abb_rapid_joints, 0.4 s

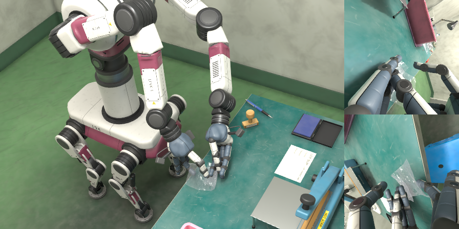R joints 136 -5 -14 112 -22 26 -141, 638 -314 47, 58 -7 -82, -78 24 -57, 64, tips 0 -42 145, 23 99 132, 0 40 147, -23 102 129. L joints 87 -10 73 46 -35 -11 86, 679 -275 49, 32 -83 -45, -36 -55 75, 0, tips 0 -26 140, 23 -9 155, 0 -40 158, -23 -9 155. Torso joints 145. Camera 1226 -1113 1268, -46 56 -69, 83 54 -12
T_ROB_R: MoveAbsJ [135.6,-4.7,-13.5,111.7,-21.9,26.1,-140.8], vmax, fine, tool0;
T_ROB_R: g_MoveTo 64.2;
T_ROB_R: Set_thumb [0.0,-41.9,144.8];
T_ROB_R: Set_index [23.0,99.4,132.0];
T_ROB_R: Set_middle [0.0,40.0,146.6];
T_ROB_R: Set_ring [-23.0,102.5,129.3];
T_ROB_L: MoveAbsJ [87.1,-9.6,72.6,46.5,-34.7,-10.7,86.0], vmax, fine, tool0;
T_ROB_L: g_MoveTo 0.0;
T_ROB_L: Set_thumb [0.0,-25.6,140.2];
T_ROB_L: Set_index [23.0,-8.8,155.3];
T_ROB_L: Set_middle [0.0,-39.6,157.6];
T_ROB_L: Set_ring [-23.0,-8.7,155.2];
Set_torso [145.1];

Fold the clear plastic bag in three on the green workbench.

T_ROB_R: Set_thumb [0.0,-42.6,144.8];
T_ROB_R: Set_index [23.0,102.8,128.8];
T_ROB_R: Set_middle [0.0,40.4,146.6];
T_ROB_R: Set_ring [-23.0,102.0,129.5];
T_ROB_L: MoveAbsJ [87.4,-9.8,72.3,45.8,-32.8,-11.3,88.6], vmax, fine, tool0;
T_ROB_L: Set_thumb [0.0,-34.6,133.2];
T_ROB_L: Set_index [23.0,-9.0,155.4];
T_ROB_L: Set_middle [0.0,-18.8,155.1];
T_ROB_L: Set_ring [-23.0,-8.6,155.1];
